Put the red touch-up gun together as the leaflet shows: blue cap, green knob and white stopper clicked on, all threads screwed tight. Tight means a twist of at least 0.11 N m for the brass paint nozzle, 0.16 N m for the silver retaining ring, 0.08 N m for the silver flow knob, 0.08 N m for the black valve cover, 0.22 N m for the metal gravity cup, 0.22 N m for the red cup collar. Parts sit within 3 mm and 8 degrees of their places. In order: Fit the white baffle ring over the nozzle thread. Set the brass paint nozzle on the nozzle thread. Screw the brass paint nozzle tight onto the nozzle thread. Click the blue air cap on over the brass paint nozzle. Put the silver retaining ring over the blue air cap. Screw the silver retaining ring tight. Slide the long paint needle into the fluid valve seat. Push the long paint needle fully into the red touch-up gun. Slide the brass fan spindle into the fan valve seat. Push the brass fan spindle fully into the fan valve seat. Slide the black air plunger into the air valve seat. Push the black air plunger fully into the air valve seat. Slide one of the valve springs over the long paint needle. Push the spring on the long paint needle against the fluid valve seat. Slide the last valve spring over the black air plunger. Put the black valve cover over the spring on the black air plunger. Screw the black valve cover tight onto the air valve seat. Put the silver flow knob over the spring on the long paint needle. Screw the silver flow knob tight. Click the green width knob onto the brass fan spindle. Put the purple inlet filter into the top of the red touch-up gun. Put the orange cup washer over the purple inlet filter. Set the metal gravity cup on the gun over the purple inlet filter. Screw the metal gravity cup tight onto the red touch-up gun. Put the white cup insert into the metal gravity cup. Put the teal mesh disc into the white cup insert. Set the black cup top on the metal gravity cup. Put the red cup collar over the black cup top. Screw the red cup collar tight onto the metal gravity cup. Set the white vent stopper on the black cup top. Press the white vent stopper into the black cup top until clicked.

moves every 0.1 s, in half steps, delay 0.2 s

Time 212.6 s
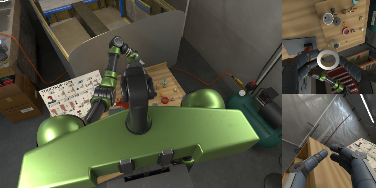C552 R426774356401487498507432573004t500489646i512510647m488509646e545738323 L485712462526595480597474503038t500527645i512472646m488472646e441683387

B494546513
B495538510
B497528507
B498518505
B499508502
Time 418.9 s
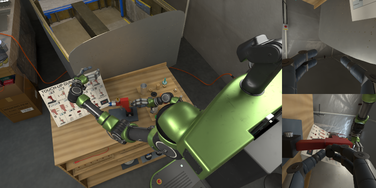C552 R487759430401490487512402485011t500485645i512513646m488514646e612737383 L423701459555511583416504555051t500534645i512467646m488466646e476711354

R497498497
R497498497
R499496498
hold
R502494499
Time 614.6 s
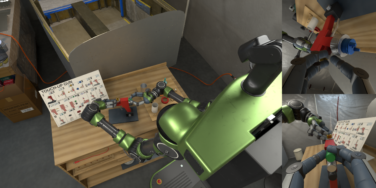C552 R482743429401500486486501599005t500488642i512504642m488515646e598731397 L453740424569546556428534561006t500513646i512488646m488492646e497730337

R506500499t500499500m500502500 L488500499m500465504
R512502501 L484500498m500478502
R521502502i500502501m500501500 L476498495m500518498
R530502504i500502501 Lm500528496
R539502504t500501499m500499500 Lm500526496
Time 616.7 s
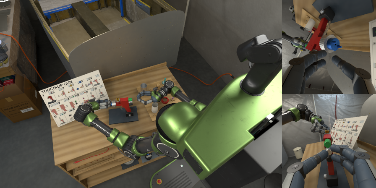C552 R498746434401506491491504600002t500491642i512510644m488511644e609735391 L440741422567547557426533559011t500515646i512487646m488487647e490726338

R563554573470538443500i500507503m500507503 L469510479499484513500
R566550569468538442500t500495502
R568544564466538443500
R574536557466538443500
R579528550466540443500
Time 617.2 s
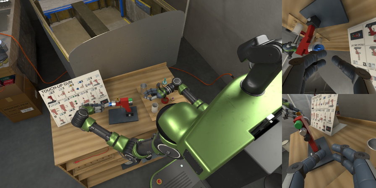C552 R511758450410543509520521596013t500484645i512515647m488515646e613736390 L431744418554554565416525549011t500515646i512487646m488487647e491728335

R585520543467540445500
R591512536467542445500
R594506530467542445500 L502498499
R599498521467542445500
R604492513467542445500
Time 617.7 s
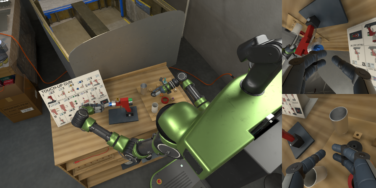C552 R528764460439578516556528578014t500484645i512515647m488515646e615736390 L431744418554554565416525549011t500515646i512487646m488487647e491728335

R610486506468544444500
R611482499470544443500
R608484491474542446500
R599494486476538452500
R573524487482526464500
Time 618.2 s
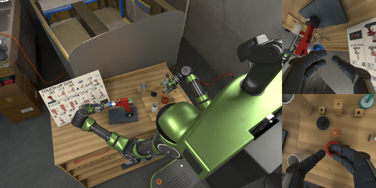C552 R551763462479597509585514551014t500484645i512515647m488515646e615736392 L431744418554554565416525549011t500515646i512487646m488487647e491728335

R546550490489516476500
R522562495
R508554499
R504534498
hold
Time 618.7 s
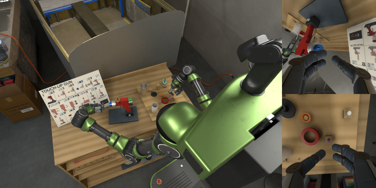C552 R563770460500600500593500536014t500484645i512515647m488515646e616736390 L431744418554554565416525549011t500515646i512487646m488487647e491728335

hold
hold
R502500499
R498508501
R497520503498500501500
R497530503
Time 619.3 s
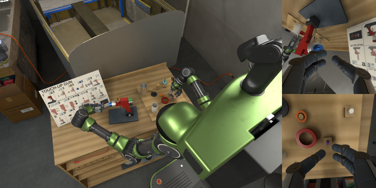C552 R563773460500600500593500536014t500484645i512515647m488515646e616736390 L431744418554554565416525549011t500515646i512487646m488487647e491728335

R499534503
R500530500501500502500
R502526499
R502520499
R502516499
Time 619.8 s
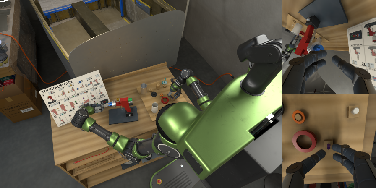C552 R563779461500600500593500536014t500484645i512515647m488515646e616736390 L431744418554554565416525549011t500515646i512487646m488487647e491728335

hold
hold
hold
hold
R504500498
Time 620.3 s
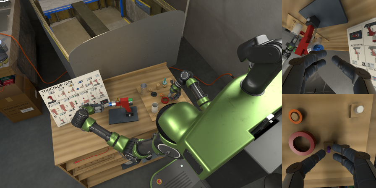C552 R563782460499600500593501536014t500484645i512515647m488515646e616736389 L431744418554554565416525549011t500515646i512487646m488487647e491728335

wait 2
R503498497
Rt500504500i500496500m500496500
Rt500505500i500495500m500495500
Ri500495500
Rt500505500i500495500m500495500
Rt500505500i500495500m500495500
Rt500505500i500495500m500495500
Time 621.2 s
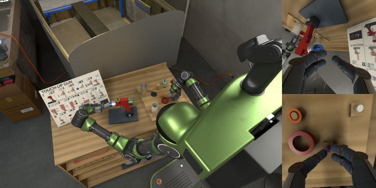C552 R563782460499600500593501536005t500488645i512510647m488511647e616736389 L431744418554554565416525549011t500515646i512487646m488487647e491728335

Rt500501500i500499500m500499500
Rt500503498i500496498m500499499
Rt500506497i500494497m500497498
Rt500507497i500493497m500496498
Ri500493497m500496498
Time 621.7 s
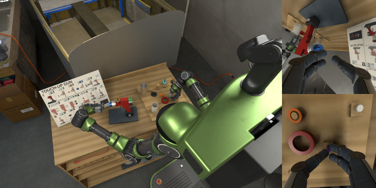C552 R563782460499600500593501536000t500491645i512509647m488506646e616736389 L431744418554554565416525549011t500515646i512487646m488487647e491728335

Ri500492497
hold
hold
R502478499
R500456500499500498500
R488438497498494495500
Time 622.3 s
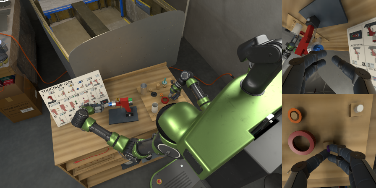C552 R563782460499600500593500536000t500493645i512508647m488503645e616736389 L431744418554554565416525549011t500515646i512487646m488487647e491728335

R471436493494488487500
R435448492490480478500
R400458492489474474500
R371462490490474474500
R356456488495476478500
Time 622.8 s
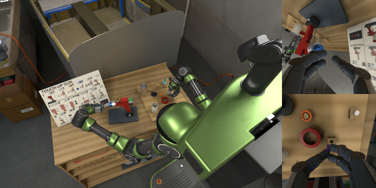C552 R557771459508600497590494543000t500493645i512508647m488503645e609734398 L431744418554554565416525549011t500515646i512487646m488487647e491728335

R352446483498480486500
R354438478500484491500
R361432472503488497500
R364428466504490500500
R367426463504492505500
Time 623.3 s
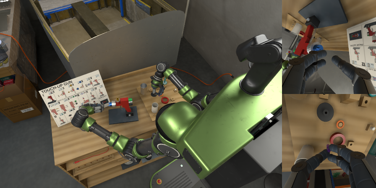C552 R527761457522597496581484557000t500493645i512508647m488503645e587723410 L431744418554554565416525549011t500515646i512487646m488487647e491728335

R369422458505494506500
R374418453504496509500
R378414447502496510500
R384414442501496513500
R387412439502498514500
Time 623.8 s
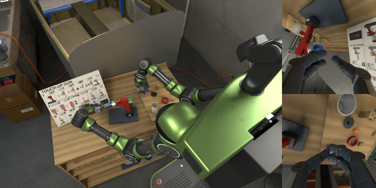C552 R499745449520598500578484560000t500493645i512508647m488503645e568710411 L431744418554554565416525549011t500515646i512487646m488487647e491728335

R390410435501498517500
R393408432501500517500
R400414429499500518500
R408426432499500518500
R427458440498500516500i500491496
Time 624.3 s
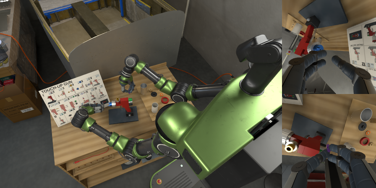C552 R474727436510600501578491561000t500493645i512508647m488503645e554698408 L431744418554554565416525549011t500515646i512487646m488487647e491728335

R447492456498500514500
R471524474
R489536490
R500530496
hold
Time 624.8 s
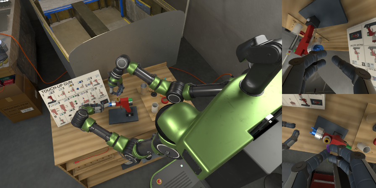C552 R461722426501600500579499561000t500493645i512508647m488503645e550695405 L431744418554554565416525549011t500515646i512487646m488487647e491728335

hold
hold
hold
R504500498506500499500
R502502499512500497500
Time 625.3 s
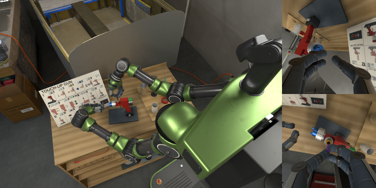C552 R460725425500600500579500561000t500493645i512508647m488503645e551696404 L431744418554554565416525549011t500515646i512487646m488487647e491728335

R501504497517500494500
R502504495519500494500
R502506495519500494500
R501506493519500494500
R502506495519500494500
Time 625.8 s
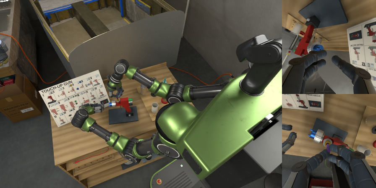C552 R460726425504599511579491561000t500493645i512508647m488503645e550696401 L431744418554554565416525549011t500515646i512487646m488487647e491728335

R502506495517500494500
R503506497
R504506498505500498500
R504504500
R504504498
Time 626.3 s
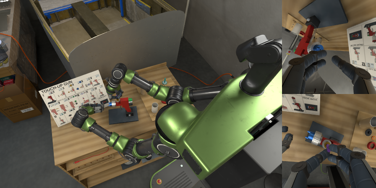C552 R460728425507598521578482559000t500493645i512508647m488503645e549696398 L431744418554554565416525549011t500515646i512487646m488487647e491728335

hold
R503500497
R502498495
R502498495
R501500493
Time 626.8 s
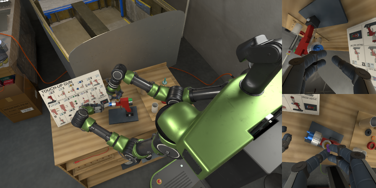C552 R460729424508597521578481559000t500493645i512508647m488503645e549696398 L431744418554554565416525549011t500515646i512487646m488487647e491728335

hold
R504498500493500503500
R505498506487500506500
R508498512479500507500
R508498512479500507500t500504499i500491496
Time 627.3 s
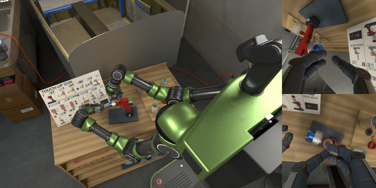C552 R460729424506598518578484560000t500493645i512508647m488503645e549696398 L431744418554554565416525549011t500515646i512487646m488487647e491728335

R506500508485500505500
hold
R504500500496500502500
R504500498t500504498i500492496m500499500
Rt500502499i500494498m500501501
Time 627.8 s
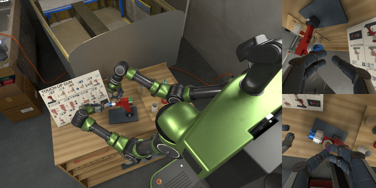C552 R460729425503600509579492561000t500492645i512508647m488503644e550696402 L431744418554554565416525549011t500515646i512487646m488487647e491728335

Rt500501499i500495498m500502501
hold
hold
hold
hold
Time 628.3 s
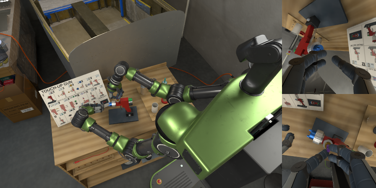C552 R460730425503600508579493561000t500491645i512508647m488505645e550696402 L431744418554554565416525549011t500515646i512487646m488487647e491728335

R504500498
R504504498
R504508498
R504510498
R504508498
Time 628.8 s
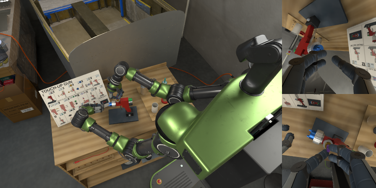C552 R460730425503600508579493561000t500491645i512508647m488505645e551697402 L431744418554554565416525549011t500515646i512487646m488487647e491728335

R504508500
R504506500
R504506500
hold
hold
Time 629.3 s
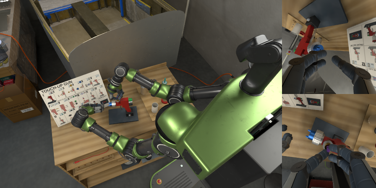C552 R460732425503600508579493561000t500491645i512508647m488505645e551697402 L431744418554554565416525549011t500515646i512487646m488487647e491728335

hold
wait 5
Rt500501500i500498499
Rt500501500i500499500
Rt500498500i500502500m500502500
Rt500497500i500503500m500503500
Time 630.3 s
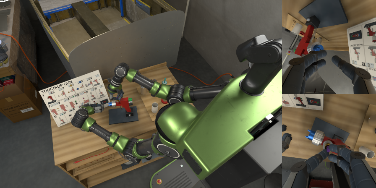C552 R460733425503600508579493561000t500491645i512508647m488505645e551697402 L431744418554554565416525549011t500515646i512487646m488487647e491728335

Rt500496500i500504500m500505500
Rt500494500i500505500m500507501
Rm500506501
Rm500505501
hold
